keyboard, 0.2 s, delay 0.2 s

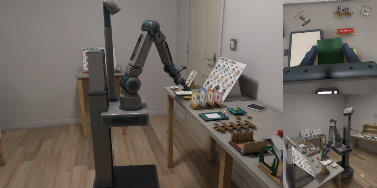R 338 492 1752, 63 77 11, 17 0 -99, 66. Base. Camera 564, -1 29 96, 100 3 0

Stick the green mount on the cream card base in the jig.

> d8 f16 w33 x3
